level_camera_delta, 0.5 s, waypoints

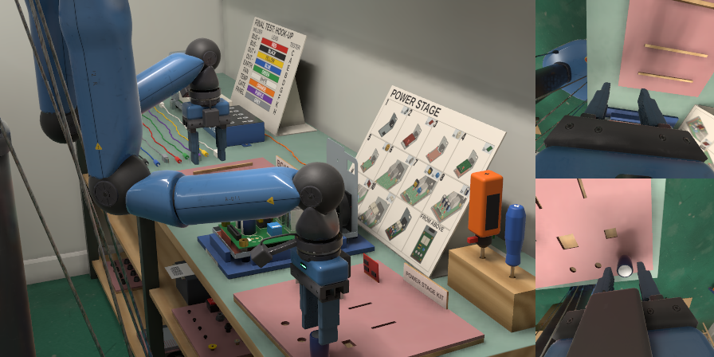R 60 637 1133, 0 100 0, 42 0 -91, 43. L -148 568 1781, 0 100 0, 93 0 36, 50. Base. Camera 704, -1 33 94, 100 3 0

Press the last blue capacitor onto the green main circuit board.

R500516500500500500473 L500500500 B500500500
